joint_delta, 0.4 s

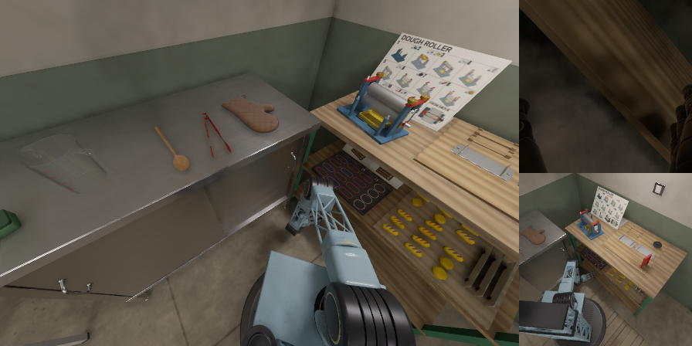R joints -10 107 6 81 37 -69 53, 707 19 79, 76 -41 -51, -10 -84 53, 152, tips 0 -113 163, 30 109 169, 0 109 169, -30 109 168. Torso joints 225. Base. Head 17 52. Camera 23 243 1370, 59 17 -79, 29 -96 1

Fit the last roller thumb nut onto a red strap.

R499502500524495479516500t500501501i500499500m500500500r500500500 B500500500 E499500
